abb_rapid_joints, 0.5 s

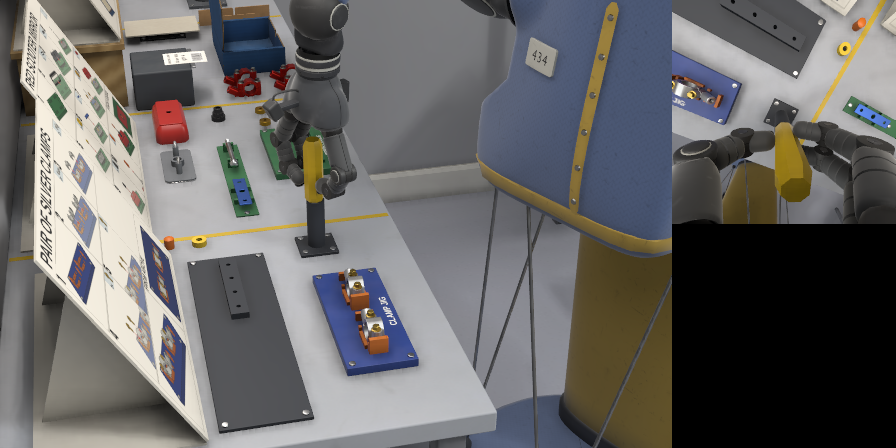R joints 134 33 -121 141 -63 20 -77, 495 -153 101, 1 -7 -100, -3 -100 7, 18, tips 0 -21 158, 15 20 160, -15 20 159. Torso joints 516. Base. Camera 1287 977 813, -52 -70 -49, -80 60 -2
MoveAbsJ [134.2,32.6,-121.2,140.9,-63.4,19.7,-76.6], vmax, fine, tool0;
g_MoveTo 18.1;
Set_thumb [0.0,-21.0,158.0];
Set_index [15.2,19.8,159.7];
Set_middle [-15.2,19.6,159.3];
Set_torso [516.0];
Set_base [0.0,0.0,0.0];

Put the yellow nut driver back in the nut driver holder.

MoveAbsJ [134.2,32.7,-121.3,140.9,-63.4,19.5,-76.7], vmax, fine, tool0;
g_MoveTo 33.6;
Set_thumb [0.0,-30.2,158.1];
Set_index [15.2,28.7,159.9];
Set_middle [-15.2,28.4,159.4];
